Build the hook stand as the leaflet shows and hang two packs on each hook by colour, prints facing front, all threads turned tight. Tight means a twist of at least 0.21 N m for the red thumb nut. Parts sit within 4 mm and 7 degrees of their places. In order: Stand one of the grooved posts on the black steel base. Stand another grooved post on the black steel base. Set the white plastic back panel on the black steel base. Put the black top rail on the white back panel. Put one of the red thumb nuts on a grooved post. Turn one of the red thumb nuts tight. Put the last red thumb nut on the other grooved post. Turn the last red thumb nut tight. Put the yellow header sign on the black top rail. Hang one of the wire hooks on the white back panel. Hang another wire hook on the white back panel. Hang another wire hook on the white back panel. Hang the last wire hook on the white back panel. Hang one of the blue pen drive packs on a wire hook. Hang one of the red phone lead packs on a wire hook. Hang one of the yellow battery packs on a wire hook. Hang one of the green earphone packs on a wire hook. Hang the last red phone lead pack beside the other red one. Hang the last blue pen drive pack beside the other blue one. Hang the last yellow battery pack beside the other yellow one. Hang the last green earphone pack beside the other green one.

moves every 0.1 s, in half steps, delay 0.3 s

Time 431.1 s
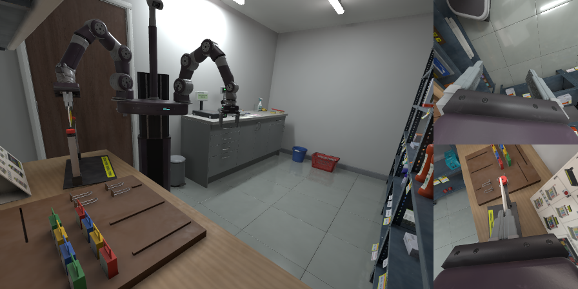C516 R339531469542568440418500443003e337437537 L523556548500600500595500532094e486443568

R500506500
R500506500
R500506502500500502500
R500508502
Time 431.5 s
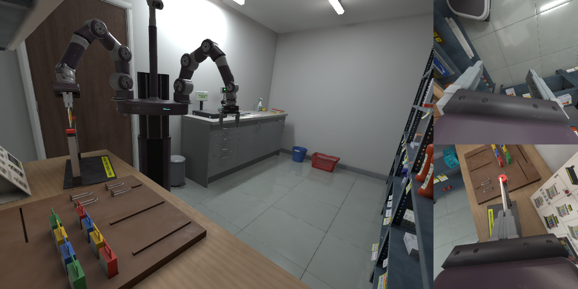C516 R339532468541570442418500443003e337437536 L523556548500600500595500532094e486443568

R498508502500500500500
R498508500
hold
R498498502500500500500
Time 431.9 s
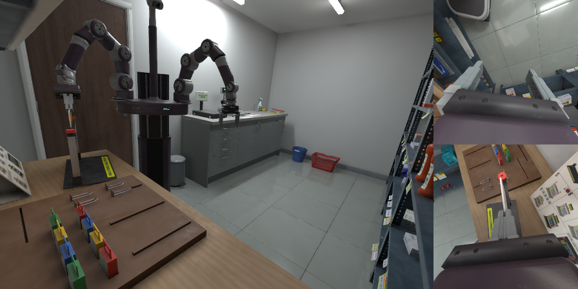C516 R340534468540571442418499443003e337437535 L523556548500600500595500532094e486443568

hold
hold
hold
hold
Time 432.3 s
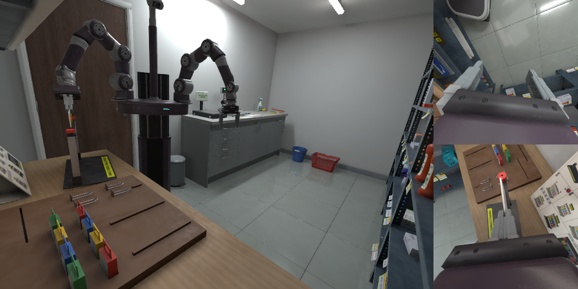C516 R339534468541570441418500443003e337438535 L523556548500600500595500532094e486443568

hold
R500500502500500500527
hold
hold
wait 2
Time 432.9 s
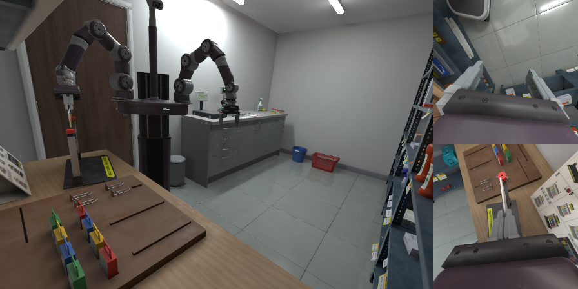C516 R340535468541570442418500443030e337438535 L523556548500600500595500532094e486443568

hold
R486474520500500502500
R473452537499494506500
R475454534498476527500e516462535 Le498500500
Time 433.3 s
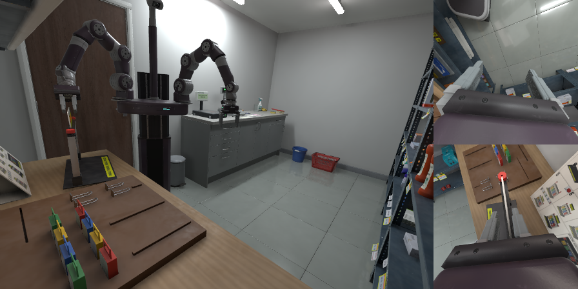C516 R340535468541570442418500443030e337438535 L523556548500600500595500532094e486443568

R482468520497456550504
R487478507500442564500
R493486497501432567500
R496490493504426565500
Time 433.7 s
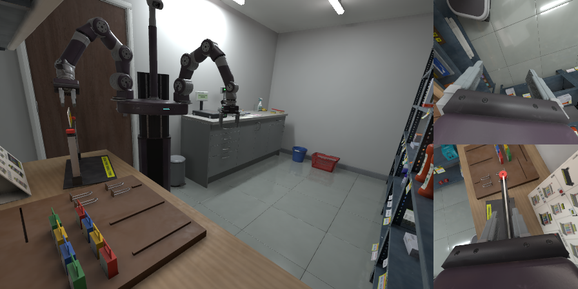C516 R336528474538573444423492437030e339433541 L523556548500600500595500532094e486443568

R496492491510426561500
R495494489513424557500
R497496488516422552500
R499498488521420547500
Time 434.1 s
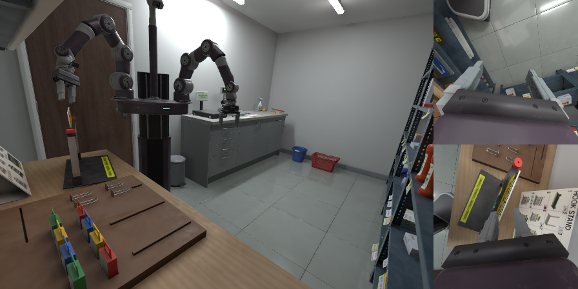C516 R334524474522589459475465410034e345428543 L523556548500600500595500532094e486443568

R501500485524422544500
R499500486522436534500
R500500490517456523500
R499500496508476510500
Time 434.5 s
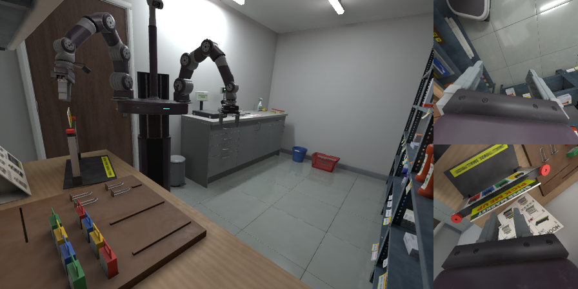C516 R334524471502597478543479412034e348428538 L523556548500600500595500532094e486443568

hold
R497500505500500500500
hold
hold
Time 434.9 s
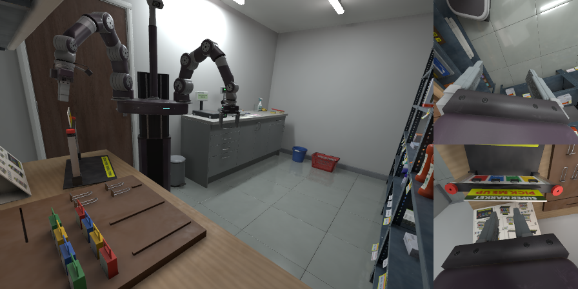C516 R334524469489599489574500432034e349429531 L523556548500600500595500532094e486443568

hold
B504504500
B511512500
R504498501 B518521500
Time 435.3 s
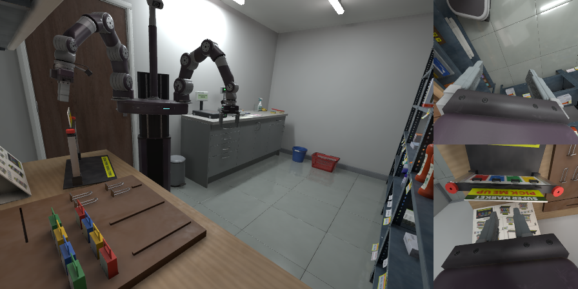C516 R334524469489599489574500432034e349430531 L523556548500600500595500532094e486443568

B525528500
B531535500
B536541500
B540546500
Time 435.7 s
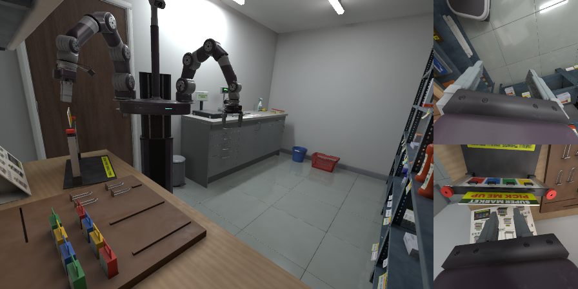C516 R343524465490599489574500432034e360429527 L532555544500600500595500532094e496443564

B541547500
B543548500
B542547500
B541546499
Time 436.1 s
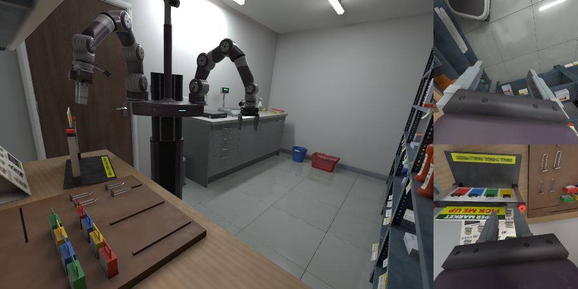C516 R368524454489599489574500432034e384429517 L557556534500600500595500532094e520443554

B538543499
B534539500
B528532500
B521524500
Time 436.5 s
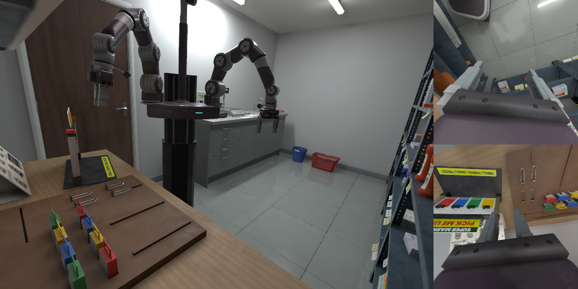C516 R393524443489599489573501432034e408429506 L582556522500600500595500532094e545443543

B514516500
B507508500
hold
hold
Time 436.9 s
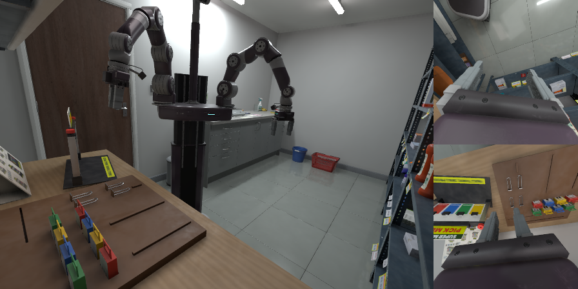C516 R407524437489599489573501432034e422429500 L597556517499600500595500532094e558443537

hold
hold
hold
hold
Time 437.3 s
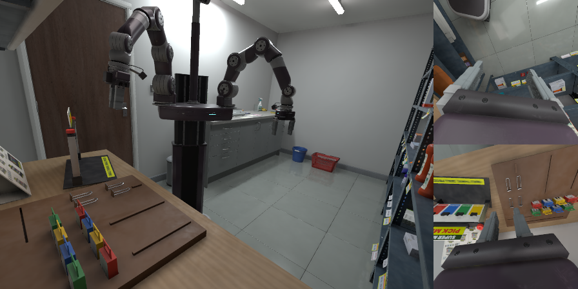C516 R406524438489599489573500432034e423429500 L596555517500600500595500532094e559443537

hold
hold
R497500503 L497500503
R498510502e500510500 L498510502e500510500
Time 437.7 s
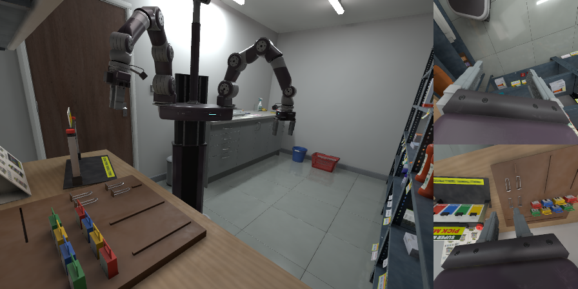C516 R407524437489599489573500432034e423429500 L597556516500600500595500532094e559443536

R500524502e500526500 L500524500e500526500
R500536502e500538500 L500536500e500538500
R498546500e499544496 L498546502e504544499
R498550500e499544494 L498548502e505546497
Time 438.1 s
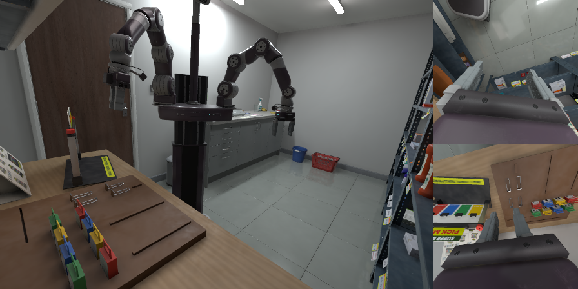C516 R407526438489599489573500432034e422430500 L596558517500600500595500532094e559444536

R498544502e500542498 L498544502e502544500
R498536502e500540502 L498538502e498540500
R498536502e500540502 L498536502e498540500
R498540502e500540500 L498538502e500540500
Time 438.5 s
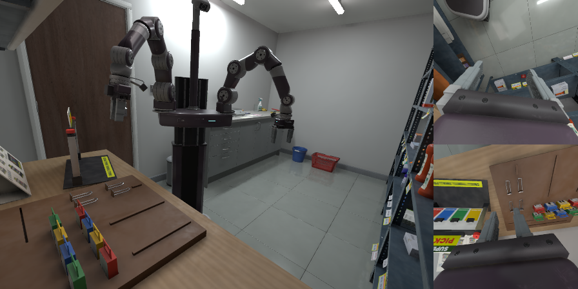C516 R407536437489599489573500432034e422439499 L596568516500600500595500532094e560454536

R498540502e500542500 L498540502e502542500
R498538502e500540502 L500538502e500540500
R498532502e500538502 L500532500e496538501
R498522502e501532506 L498522502e493530504
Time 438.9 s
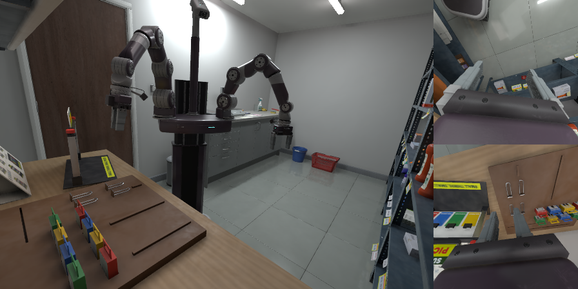C516 R407546437489599489573500432034e422451499 L596578517500600500595500532094e560465536

L498508502
hold
hold
hold
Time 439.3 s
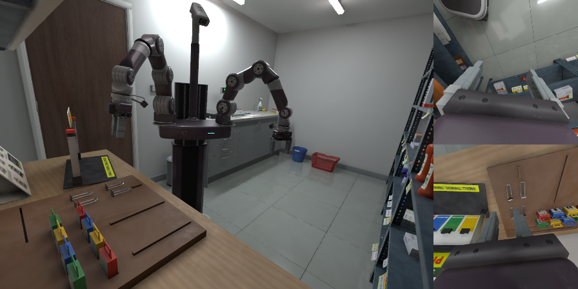C516 R407552437489599489573500432034e423457500 L596583516500600500595500532094e559471537

hold
R500530498
R499562494
R499588488
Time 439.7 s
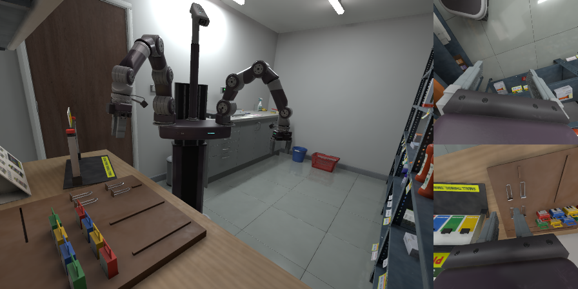C516 R407551437489599489573500432034e423457500 L596583516500600500595500532094e559471536

R499606486
R499614488
R501610487
R502588491
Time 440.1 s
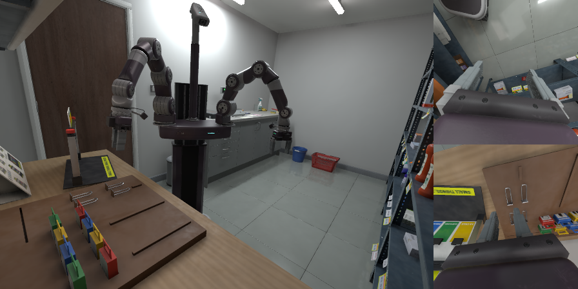C516 R407567435489599490573501432034e421462492 L596583516500600500595500532094e559471536

R501564494
R499532496
hold
hold
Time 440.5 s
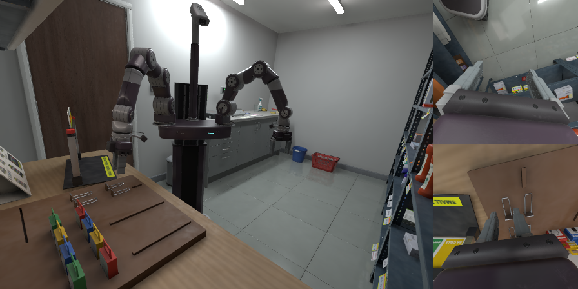C516 R407590432489599490573501432034e419477477 L596583516500600500595500532094e559471536

hold
hold
hold
hold
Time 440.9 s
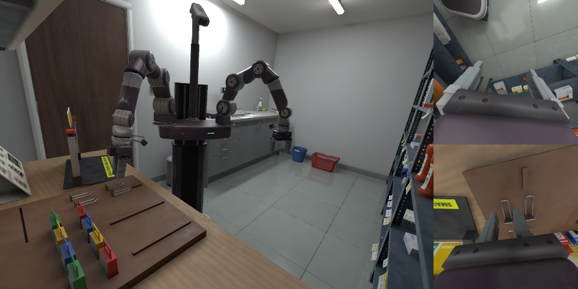C516 R407591432489599489573501432034e419477476 L596583516500600500595500532094e559471536

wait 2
R498514500
R496530499
R493536497498498498500
R496534499
R496528499
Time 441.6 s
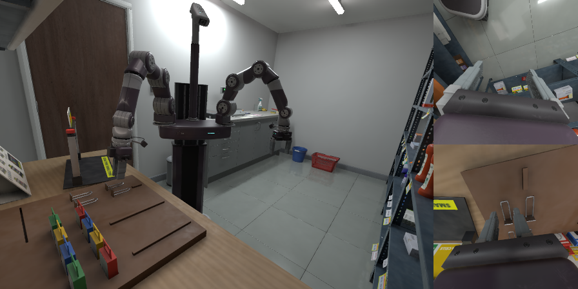C516 R407594431489599489573500432034e419480474 L596583516500600500595500532094e559471536

R496522499
R498514500
hold
hold
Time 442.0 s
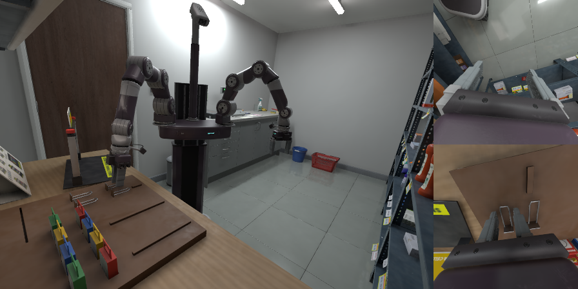C516 R406600431490599488574499433034e418484472 L596583516500600500595500532094e559471536

R498498502500500500466
hold
hold
hold
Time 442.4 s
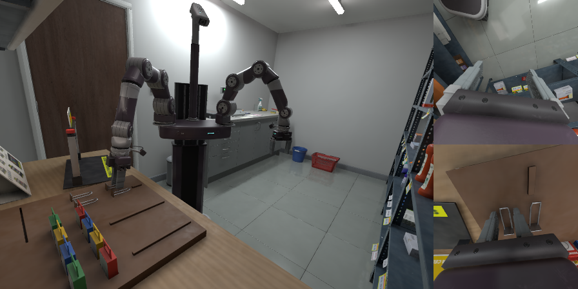C516 R406602430490599488574500433034e417485471 L596583516500600500595500532094e559471536

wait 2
R500476502
R500450502
R499432504
R497424513503502497500
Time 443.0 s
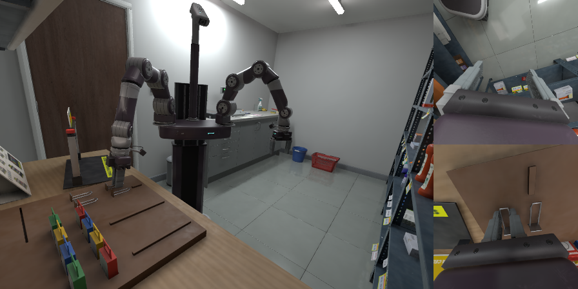C516 R406601431490599488574500433021e418484472 L596583516500600500595500532094e559471536

R478420532516508488500
R457422553528512477500
R439428565526514478500
R423432569517516486500
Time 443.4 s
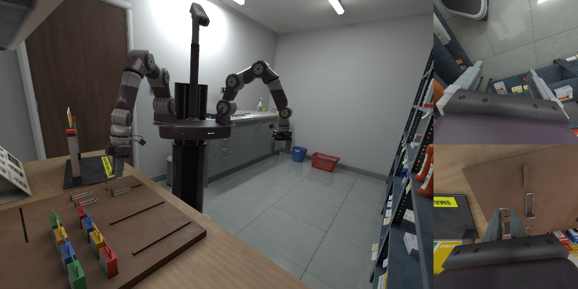C516 R406588432491599488574499432021e418476478 L596583516500600500595500532094e559471536

R413438569506516499500 L498498502
R410444565494514512500
R410448563486512520500
R412456557484510520500
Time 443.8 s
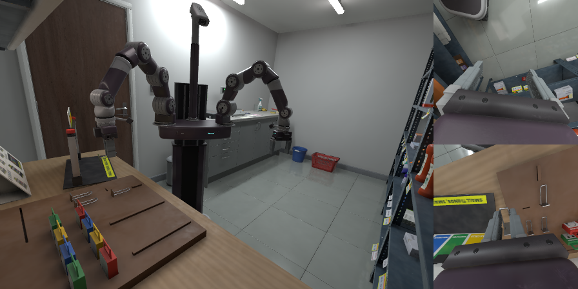C516 R393572444504600504566500425021e409467487 L596583516500600500595500532094e559471536

R425472531487508515500
R443488503494506510500
R468496493
R487498497
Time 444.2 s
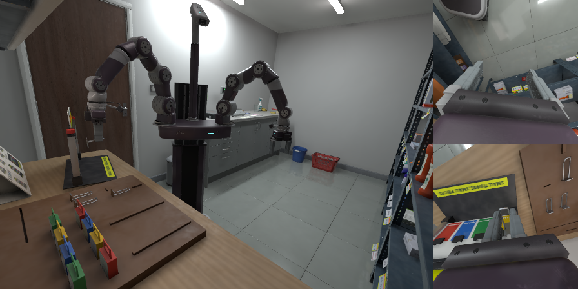C516 R372561458493600493558499419021e407459503 L596583517500600500595500532094e559471536

hold
hold
hold
R500500502
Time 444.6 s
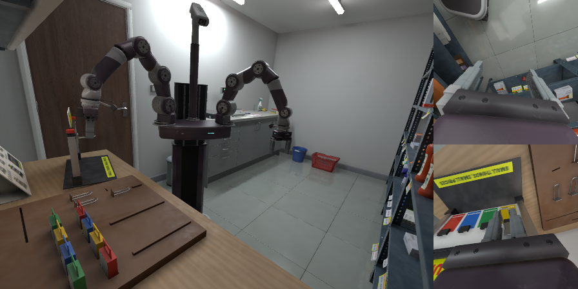C516 R366560457490599493557500418021e405460503 L596583516500600500595500532094e559471536

hold
hold
hold
hold
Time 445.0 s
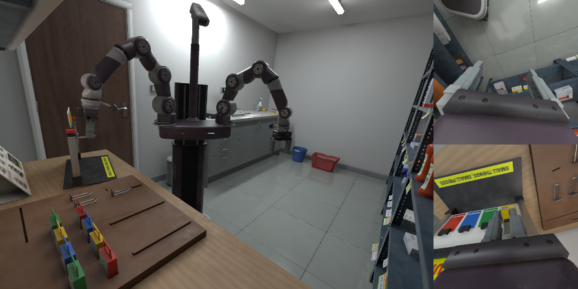C516 R366560457490599492557499418021e405460503 L596583516500600500595500532094e559471536

hold
R498498500
R495500497
R492500494
R490500494500498502500
R491500496
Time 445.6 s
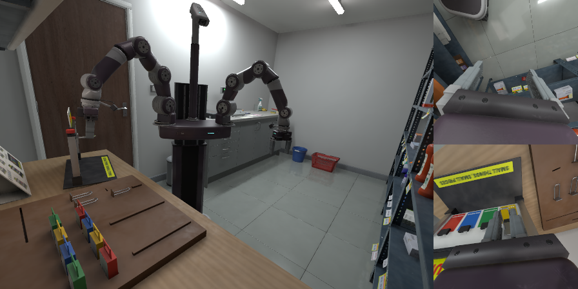C516 R366560457490599492557500418021e405460502 L596583516500600500595500532094e559471536

R491502496
R493504497498500500500
R498506498
R498508500
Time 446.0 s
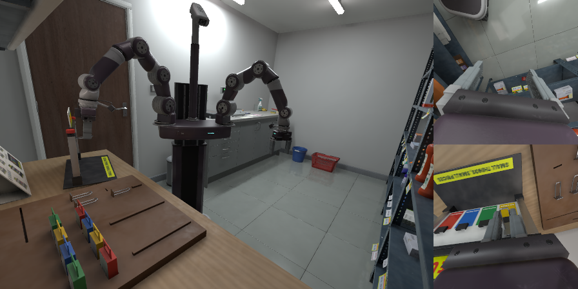C516 R364561455489599493557500418021e404461501 L596583516500600500595500532094e559471536

R498508500
R500508502
R500510502
R500510502
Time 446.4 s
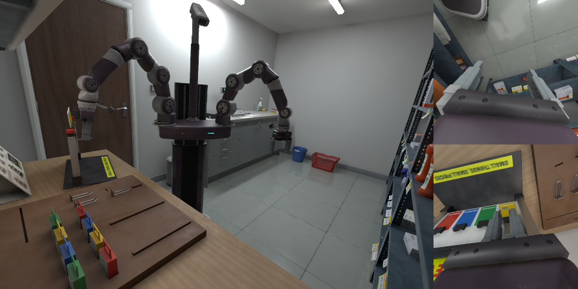C516 R363562455489599492557500418021e403462500 L596583516500600500595500532094e559471536

R500508500
R500508502
R500510502
R500508502
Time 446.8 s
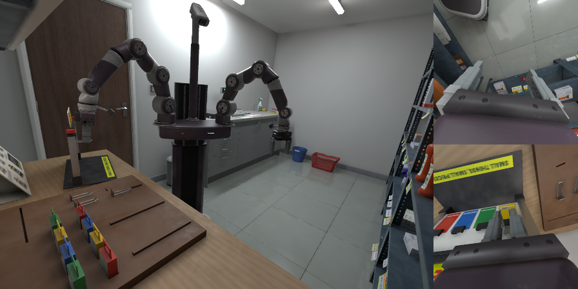C516 R363565455489599492557500418021e402463499 L596583516500600500595500532094e559471536

hold
R500498502
hold
hold
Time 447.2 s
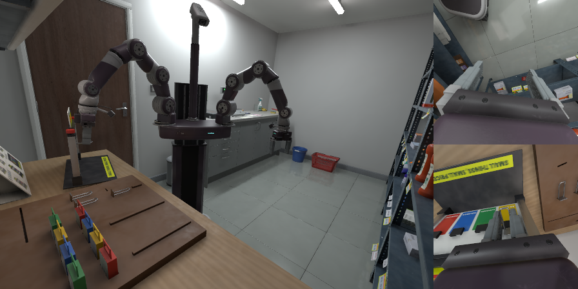C516 R363566455489599492557500418021e402463499 L596583517500600500595500532094e559471536

hold
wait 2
R498498502500500500513
hold
hold
